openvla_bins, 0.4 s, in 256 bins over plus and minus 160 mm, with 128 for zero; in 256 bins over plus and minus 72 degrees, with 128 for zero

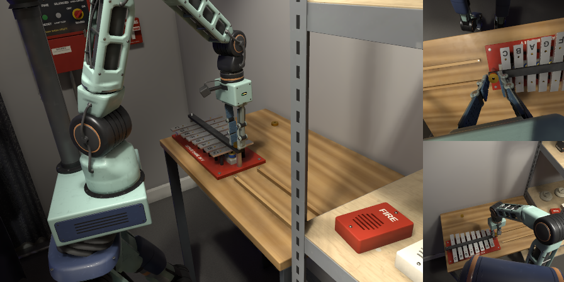R 75 -3 1082, 10 89 44, -55 -31 77, 26. Base. Camera 577, -10 -89 -44

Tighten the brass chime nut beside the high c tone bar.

128 128 128 136 200 163 30 128 128 128
